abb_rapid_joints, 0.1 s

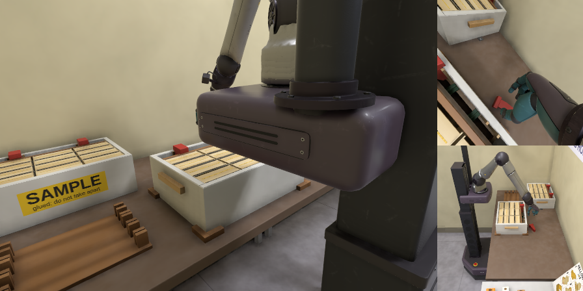R joints 36 49 15 101 34 16 -77, 521 -135 922, -19 -1 -98, 93 31 -19, 26, tips 15 18 124, 15 75 125, 6 43 74, -10 40 66, -21 39 60. Torso joints 797. Base. Camera -186 383 1145, 75 -59 -31, -63 -78 -5
MoveAbsJ [36.4,49.1,15.1,101.4,34.0,16.4,-76.8], vmax, fine, tool0;
g_MoveTo 25.7;
Set_thumb [15.4,18.3,124.4];
Set_index [15.2,74.9,125.3];
Set_middle [6.4,43.2,74.2];
Set_ring [-10.1,40.2,65.9];
Set_little [-21.0,39.2,59.7];
Set_torso [797.4];
Set_base [0.0,0.0,0.0];

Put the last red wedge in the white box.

MoveAbsJ [37.0,57.6,14.8,95.7,31.6,12.5,-79.7], vmax, fine, tool0;
g_MoveTo 25.2;
Set_thumb [15.5,18.4,124.4];
Set_index [15.0,75.0,125.3];
Set_middle [6.4,43.2,74.3];
Set_ring [-10.2,40.1,65.7];
Set_little [-20.6,39.3,59.8];
Set_base [-0.1,0.0,0.0];
